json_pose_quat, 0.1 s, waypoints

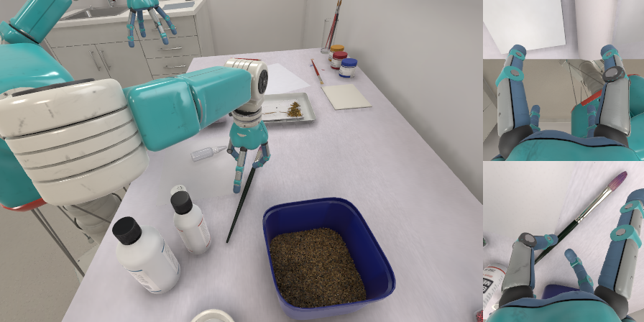R 362 -499 53, -1 1 -100, 45 -89 -1, 19, tips 0 -21 121, 96 0 109, 0 12 120, -94 0 110. L 417 -36 262, 0 0 -100, 0 -100 0, 126, tips 0 73 123, 73 0 123, 0 -73 123, -73 0 123. Camera 88 -803 444, 46 57 -68, 72 -69 -8
{"right": {"position": [0.362, -0.499, 0.053], "rotation": [0.006, -0.972, -0.234, 0.002], "gripper": 0.019, "thumb": [0.000, -0.021, 0.121], "index": [0.096, 0.000, 0.109], "middle": [0.000, 0.012, 0.120], "ring": [-0.094, 0.000, 0.110]}, "left": {"position": [0.417, -0.036, 0.262], "rotation": [0.000, 1.000, 0.001, -0.001], "gripper": 0.126, "thumb": [0.000, 0.073, 0.123], "index": [0.073, 0.000, 0.123], "middle": [0.000, -0.073, 0.123], "ring": [-0.073, 0.000, 0.123]}}

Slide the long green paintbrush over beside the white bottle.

{"right": {"position": [0.349, -0.508, 0.035], "rotation": [0.006, -0.967, -0.255, 0.003], "gripper": 0.006, "thumb": [0.000, -0.020, 0.123], "index": [0.097, 0.000, 0.108], "middle": [0.000, 0.019, 0.123], "ring": [-0.097, 0.000, 0.108]}, "left": {"rotation": [0.000, 1.000, 0.001, 0.000]}}
